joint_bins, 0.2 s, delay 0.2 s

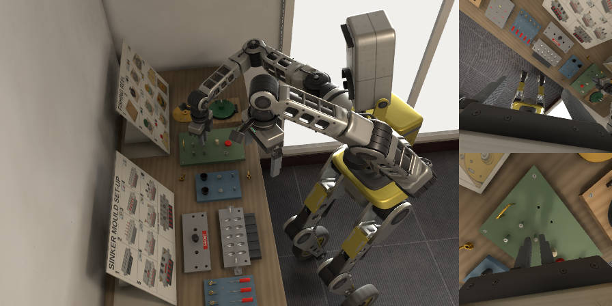R joints 78 82 -89 98 -93 79 -109, 388 -451 867, 0 0 -100, -81 -58 0, 17. L joints 143 -5 -125 35 -30 115 -144, 446 41 1303, 0 0 -100, 0 -100 0, 110. Torso joints 389. Base. Camera 861 649 2166, -31 -58 -76, -86 50 -3

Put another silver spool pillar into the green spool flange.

126 127 127 127 127 126 128 38 128 128 128 128 128 128 128 255 128 128 128 128
